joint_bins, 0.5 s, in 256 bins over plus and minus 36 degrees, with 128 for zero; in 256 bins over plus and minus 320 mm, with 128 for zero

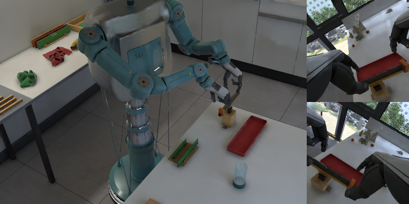R joints 62 -9 -86 76 26 -66 80, 431 197 204, -6 25 -97, 96 27 0, 40, tips 15 9 125, 15 84 126, 6 44 74. L joints -9 29 5 130 18 -77 43, 396 318 207, 13 -22 -97, -91 -41 -4, 25, tips 15 -19 125, 15 -74 126, 6 -44 74. Torso joints 423. Base. Camera 1323 -913 1263, -63 49 -60, 64 76 -5

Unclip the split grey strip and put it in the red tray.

123 128 126 119 124 137 126 91 128 130 128 128 126 128 128 128 128 128 124 123 118 123 138 127 39 128 125 128 128 131 128 128 128 128 128 128 128 128
